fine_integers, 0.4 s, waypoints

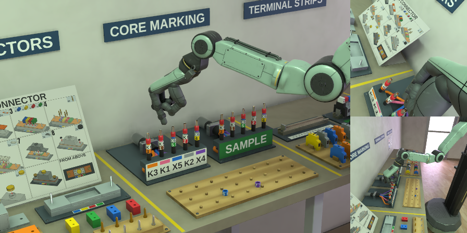R 750 256 169, 0 0 -100, 91 42 0, 0, tips 27 53 96, 23 61 150, 8 52 90, -14 48 80. Base. Camera -478 1261 804, 71 -60 -37, -65 -76 -3
75023,25581,16949,16898,26461,60,0,2736,5299,9635,2262,6067,14992,772,5217,8983,-1382,4842,7951,0,0,0

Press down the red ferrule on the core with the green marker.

74622,23270,15506,16902,26479,11,0,2771,5350,9651,2261,5755,14890,774,5215,8971,-1381,4842,7940,2,0,-5
